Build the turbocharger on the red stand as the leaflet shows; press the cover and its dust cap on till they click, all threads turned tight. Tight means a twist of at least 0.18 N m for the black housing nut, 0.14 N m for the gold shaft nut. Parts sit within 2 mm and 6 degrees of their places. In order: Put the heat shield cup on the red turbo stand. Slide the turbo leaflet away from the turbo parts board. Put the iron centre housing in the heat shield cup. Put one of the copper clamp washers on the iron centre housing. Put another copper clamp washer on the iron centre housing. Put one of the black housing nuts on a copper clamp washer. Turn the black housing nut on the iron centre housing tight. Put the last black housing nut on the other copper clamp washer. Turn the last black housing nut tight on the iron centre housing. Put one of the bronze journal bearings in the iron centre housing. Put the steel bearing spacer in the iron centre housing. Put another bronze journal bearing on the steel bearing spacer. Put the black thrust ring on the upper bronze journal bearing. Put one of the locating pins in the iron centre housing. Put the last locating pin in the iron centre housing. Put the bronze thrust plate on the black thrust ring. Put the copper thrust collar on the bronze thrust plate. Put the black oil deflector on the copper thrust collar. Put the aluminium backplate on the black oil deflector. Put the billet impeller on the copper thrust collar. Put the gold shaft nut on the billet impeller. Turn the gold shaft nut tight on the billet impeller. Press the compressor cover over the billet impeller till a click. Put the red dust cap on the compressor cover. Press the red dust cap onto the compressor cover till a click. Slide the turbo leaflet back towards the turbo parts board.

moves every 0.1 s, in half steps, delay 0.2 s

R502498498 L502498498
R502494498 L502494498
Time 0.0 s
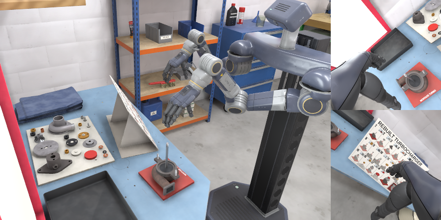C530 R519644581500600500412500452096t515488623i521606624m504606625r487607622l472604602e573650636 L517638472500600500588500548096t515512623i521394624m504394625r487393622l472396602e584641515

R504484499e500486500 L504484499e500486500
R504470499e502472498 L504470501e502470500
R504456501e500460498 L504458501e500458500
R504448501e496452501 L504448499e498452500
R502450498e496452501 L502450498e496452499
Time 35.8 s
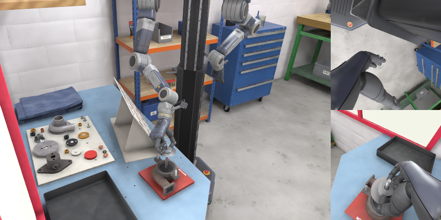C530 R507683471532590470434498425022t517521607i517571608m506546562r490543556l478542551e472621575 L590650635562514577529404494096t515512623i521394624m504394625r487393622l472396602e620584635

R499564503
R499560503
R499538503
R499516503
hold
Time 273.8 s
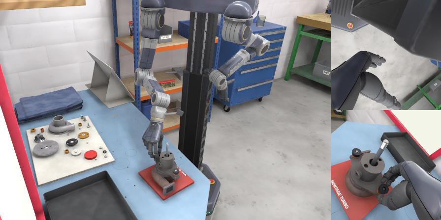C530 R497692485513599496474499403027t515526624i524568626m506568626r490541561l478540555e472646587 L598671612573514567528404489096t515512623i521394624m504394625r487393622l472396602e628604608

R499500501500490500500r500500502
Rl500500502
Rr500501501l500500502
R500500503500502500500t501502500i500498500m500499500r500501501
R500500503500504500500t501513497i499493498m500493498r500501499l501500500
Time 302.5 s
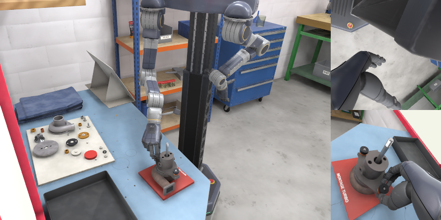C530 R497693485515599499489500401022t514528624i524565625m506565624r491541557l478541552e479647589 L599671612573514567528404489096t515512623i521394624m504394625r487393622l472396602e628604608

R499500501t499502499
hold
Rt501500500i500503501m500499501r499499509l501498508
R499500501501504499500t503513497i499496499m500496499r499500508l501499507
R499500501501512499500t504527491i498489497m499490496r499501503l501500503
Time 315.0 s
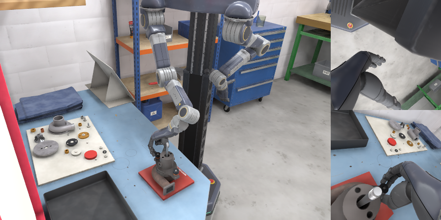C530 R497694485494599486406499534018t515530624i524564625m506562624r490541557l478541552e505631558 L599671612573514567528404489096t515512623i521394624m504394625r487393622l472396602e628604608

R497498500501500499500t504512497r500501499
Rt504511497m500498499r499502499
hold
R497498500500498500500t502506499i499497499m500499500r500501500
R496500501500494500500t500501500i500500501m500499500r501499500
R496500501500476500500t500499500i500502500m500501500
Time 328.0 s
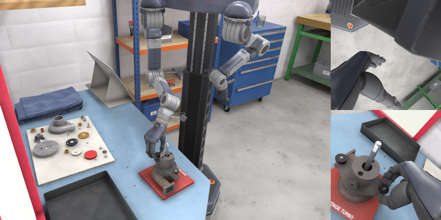C530 R497694485510599489430499429022t515529625i524565625m506565626r490540566l478539560e490647586 L599671612573514567528404489096t515512623i521394624m504394625r487393622l472396602e628604608

Rm500499499
Rt500503499i499500500m500498499
Rt501515497i499497499m500494498r500501498l501500499
Rt502524493i498492497m500490496r500500497l501500497
Rt502522493
Rt501521493i499491497r500500497l501500497
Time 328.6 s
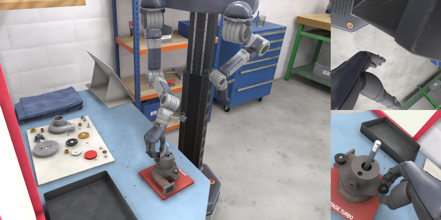C530 R497694485510599489430499429019t515530624i524563625m506563626r490540565l479539559e490647586 L599671612573514567528404489096t515512623i521394624m504394625r487393622l472396602e628604608

R497500500501504499500m499490496r500500497l501500497
R499500501500512500500
R500498500500524500500t501522493i498491497m499490496r500500497l500500498
R500498500500534500500t502525491i498490496m500488495r500501497l500500498
R500500500500536500500i498489496m500488495l500500498
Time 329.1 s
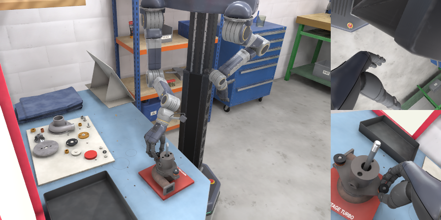C530 R497694485509599489425499434017t515531624i524562625m506563625r490540561l479539555e491646584 L599671612573514567528404489096t515512623i521394624m504394625r487393622l472396602e628604608

R499500501500536500500t505527490m500487494r500501498l500501498
R499498501500536500500r500501498
R499498501500526500500t508526490
R499498501500512500500i497489496r500501499l500501499
hold
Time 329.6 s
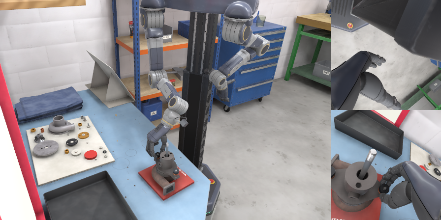C530 R497694485505599486408500462016t511531624i525562625m507563625r490541557l478540552e495644577 L599671612573514567528404489096t515512623i521394624m504394625r487393622l472396602e628604608

hold
Rt506519494i498492497m499490496r500501500
Rt501506499i500498499m500497499r499500500
Rt500499500i500501500m500501500r500499500
Rt500498500i500502500m500502500r500499500
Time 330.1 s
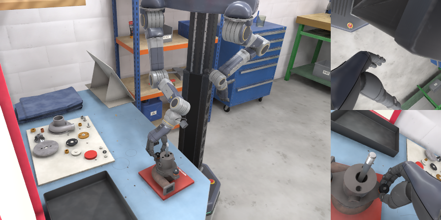C530 R497694485505599486407500464016t512531624i524562625m506563625r490542556l478541551e495644577 L599671612573514567528404489096t515512623i521394624m504394625r487393622l472396602e628604608

Rt500497500i500503500m500503500
Rt500496500i500504500m500504500r500500501l500500501
Rt502496500i500505501r500500503
Rt502498500i499503501r500499504l501498505
Rt502499500i499501500r500499507l501499503
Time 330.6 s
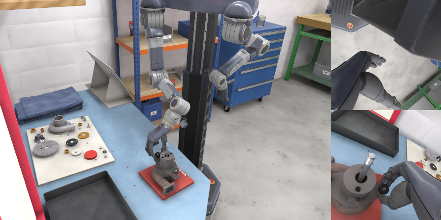C530 R497694485505599486406500465026t512526624i525566625m506567626r490541557l478541552e495644577 L599671612573514567528404489096t515512623i521394624m504394625r487393622l472396602e628604608

Rt502500500
Rl500500502
R499500501500496500500r500500502
R499500501500490500500
R499500501500472500500r500500501l500500502
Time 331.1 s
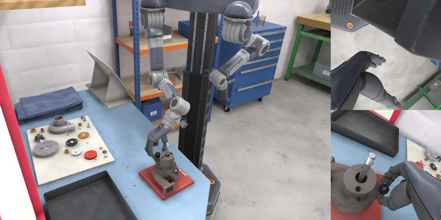C530 R497694485505599486407500464029t515525624i524568625m506568626r490540564l479540556e495644577 L599671612573514567528404489096t515512623i521394624m504394625r487393622l472396602e628604608

R497498503500456500500
R497498503499450499500l500500502
R497498500499452499500
R499498501500472500500
hold
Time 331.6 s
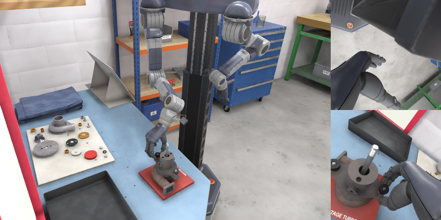C530 R497694485510599489424500435029t515525624i524568625m506568626r490540566l478539559e490647585 L599671612573514567528404489096t515512623i521394624m504394625r487393622l472396602e628604608

hold
R500500500t500501500m500498500
Rt500506500i500496500m500494500
R499502501
R499502501t500505500i500496501m500494500
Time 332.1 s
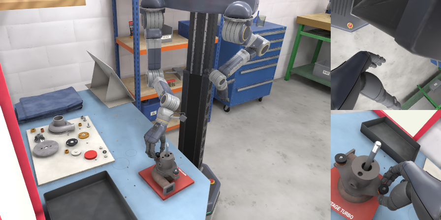C530 R497694485510599490429500429028t515525624i524568625m506567626r490540566l478539559e490647586 L599671612573514567528404489096t515512623i521394624m504394625r487393622l472396602e628604608

Rt500500499i500496500m500494499
Ri500495500m500499499
Ri500494499
Rt500506499i500498499m500496498
Rt501516496i499495498m499491497r500501498l501500499
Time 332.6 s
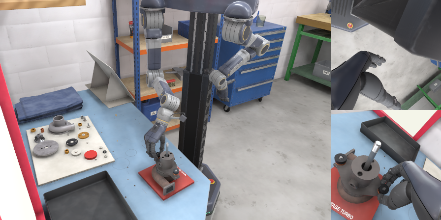C530 R497694485510599490429500429021t515526624i524562626m507562626r490540566l478539559e490647586 L599671612573514567528404489096t515512623i521394624m504394625r487393622l472396602e628604608

Rt502522494i498492497m499489496r500500497l501500497
hold
R499498501t501519494r500500497
Ri499491497r500500497l501500498
R499498501l501501498
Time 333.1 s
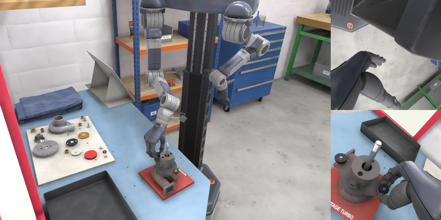C530 R497694485510599490429500429018t516529624i523561625m506561625r490540562l479539556e490647586 L599671612573514567528404489096t515512623i521394624m504394625r487393622l472396602e628604608

Rr500500497l500501498
hold
Rr500501497l500500498
hold
R499498501500502500500l500501498
R499498501500512500500
R501496501500524500500r499501499
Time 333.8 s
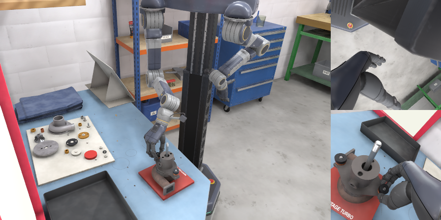C530 R497694485510599490429500430018t516529624i524561625m506561625r491541557l479541552e490647586 L599671612573514567528404489096t515512623i521394624m504394625r487393622l472396602e628604608

R501496501500532500500
R500498503500534500500t502520494i498491497m500489495r499501499
R500498503499536501500t504522493i498491497m500487495r500502499
R500498503500538500500t505525491i498490496m499485493
R500498503500528500500t506526491i498489496l500500499
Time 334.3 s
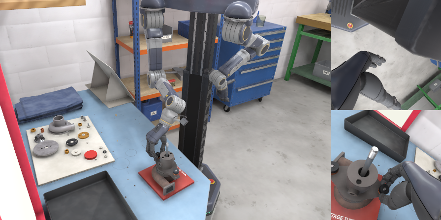C530 R497694485506599487412499453017t512529624i524560625m507562626r490542556l478541552e493645580 L599671612573514567528404489096t515512623i521394624m504394625r487393622l472396602e628604608

R500498503500512500500t507526491m498484493
hold
hold
hold
hold
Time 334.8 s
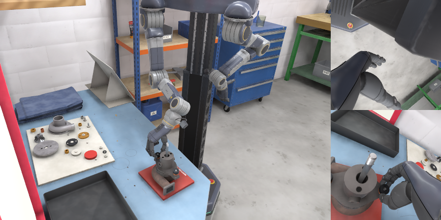C530 R497694485505599486407499464016t512530624i524560625m506563626r490543556l478541551e495644577 L599671612573514567528404489096t515512623i521394624m504394625r487393622l472396602e628604608

Rt506519494i498492497m500488495
Rt502507498i499497499m500496498
R499496501t500499500i500501500m500501500
Rt500498500i500502500m500502500
Rt500497500i500503500m500503500
Rt500497500i500504500m500504500
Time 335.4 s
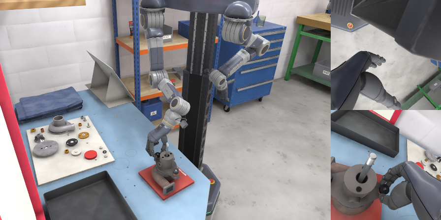C530 R497694485505599486407499464020t512528624i525561625m506564626r490543556l478541551e495644577 L599671612573514567528404489096t515512623i521394624m504394625r487393622l472396602e628604608

Rt501497500i500506500m500504500r500498504l500499503
Rt502499500m500503499
Ri499503500m500501499r500498507l501498506
Rr500500504l501499503
Rr500500502
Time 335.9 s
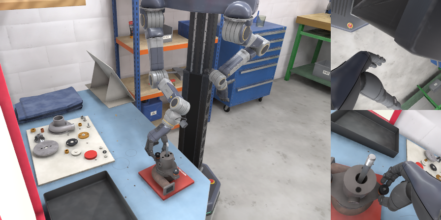C530 R497694485505599486407499464029t514525624i524568625m506569625r490541559l478540553e495644577 L599671612573514567528404489096t515512623i521394624m504394625r487393622l472396602e628604608

R500500503500498500500t501500500r500500502l500500502
R500500503500492500500
R499500501499474499500r500500502
R497498500499456499500r500500502l500500502
R497498503500448500500
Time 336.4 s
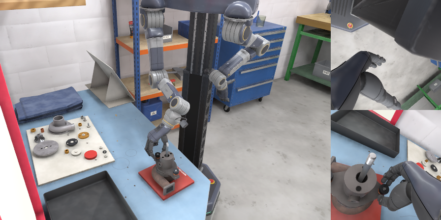C530 R497694485506599487409500459029t515525624i524568625m506569625r490541564l478539558e494645579 L599671612573514567528404489096t515512623i521394624m504394625r487393622l472396602e628604608

R497498503500452500500r500499501
R499498501500470500500r500499501l501500501
hold
hold
hold
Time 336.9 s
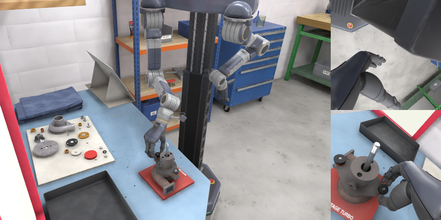C530 R497693485510599490430500429029t515525624i524568625m506569625r490540566l479539560e490647586 L598671612573514567528404489096t515512623i521394624m504394625r487393622l472396602e628604608

hold
hold
R499502501
hold
hold
hold
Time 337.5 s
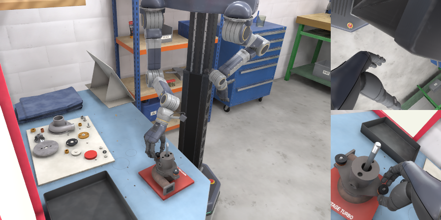C530 R497694485510599490430500429029t515525624i524568625m506569625r490540566l479539560e490647586 L598671612573514567528404489096t515512623i521394624m504394625r487393622l472396602e628604608

Rt500504500i500496500m500495500
R499500501
Rt500504500i500496500
Rt500499500i500496500m500495500
Ri500496500m500495500
Ri500496500
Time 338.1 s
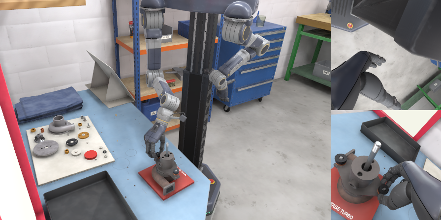C530 R497694485510599490430500429022t515527624i524564625m506563625r490540566l479539560e490647586 L599671612573514567528404489096t515512623i521394624m504394625r487393622l472396602e628604608

Rt500506499i500498499m500498499
Rt502519495i499493497m500493496r500500497l500500498
Rt503528491i498488496m500488494l500500497
R500500503t503528490i498487496r500500497
Rt503528490i498486495m499487494r500500497l501500497
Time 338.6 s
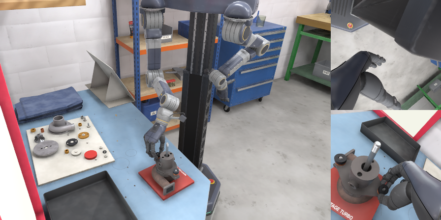C530 R497694485510599490430500429017t515529624i524561625m506560625r490540564l479539558e490647586 L599671612573514567528404489096t515512623i521394624m504394625r487393622l472396602e628604608

Rt503528489i497485494m499486493r500500497
Rt503529489r500500497l501501498
Rt504530488i497484494r500500497l500500498
R500500500500502500500m499485493l500500498
R501500501500504500500t504531487r500501497l500500498
R501500501500512500500t505532487i497484494l500501498
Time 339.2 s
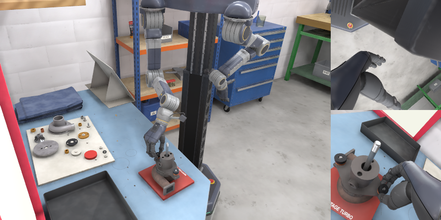C530 R497694485510599490430500429016t515529624i524561625m507560624r491540560l479540554e490647586 L598671612573514567528404489096t515512623i521394624m504394625r487393622l472396602e628604608

R501500501500524500500t505534485i497482493m499484492
R501500501500532500500t506536484i496481492m498482491r499501499l500501499
R501500501500536500500l500501499
R501500501500536500500r499501499
R500500503500536500500t510536483r500502499l500501499
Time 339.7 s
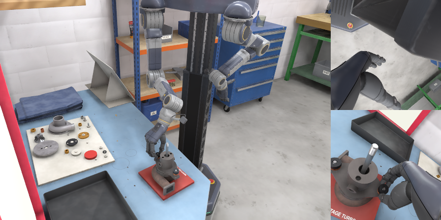C530 R497694485508599488417500444015t511530624i523560625m504560625r490541557l479541552e492646581 L598671612573514567528404489096t515512623i521394624m504394625r487393622l472396602e628604608

R500498500500528500500t511535484i498480491m504487493
hold
hold
hold
Rt510533485
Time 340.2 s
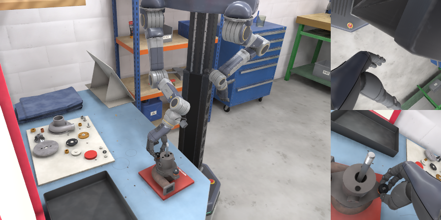C530 R497694485505599487406500465012t512531623i526561625m504557624r490543556l478542551e495644577 L599671612573514567528404489096t515512623i521394624m504394625r487393622l472396602e628604608

Rt505517495i496491497m500494497
Rt500499500i500501500m499500500
Rt500498500i500502500m500501500
Rt500498500i501502500m500502500
Rt501497500i500503500m500503500
Rt502495500i499506500m501508500r500499502l500499502
